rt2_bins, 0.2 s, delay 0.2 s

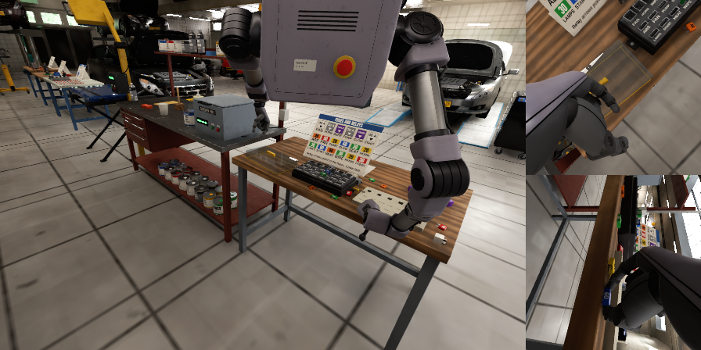R 204 -316 10, 51 -63 -59, 83 53 15, 10, tips 13 30 123, 22 67 125, 5 44 68, -11 40 60, -27 38 55. L 599 259 217, -46 34 -82, -51 65 56, 24, tips 15 -20 124, 23 -73 125, 5 -44 74, -11 -40 66, -27 -38 59. Base. Camera -712 34 631, 88 13 -46, 16 -99 4

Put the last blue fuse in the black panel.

0 138 128 141 128 122 119 255 128 119 133 129 137 133 128 128 126 128 128 127 128 129 127 128 128 128 128 128 128 192 128 128 128 128 128 128 128 128 128 128 128 128 128 128 128 128 128 128
